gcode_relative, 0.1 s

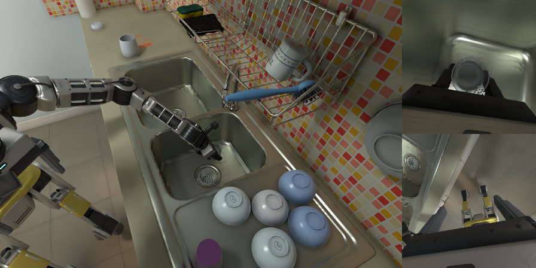R 341 12 1151, 0 0 -100, 0 -100 0, 110. L 549 501 739, 37 37 -85, 71 -71 0, 61. Camera 688 -41 1524, -23 60 -76, 94 35 -1

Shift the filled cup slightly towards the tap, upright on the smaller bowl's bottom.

T2 G91 G1 X-0.1 Y0.8 Z-7.1 A0.0 B0.0 C0.0 S55.9
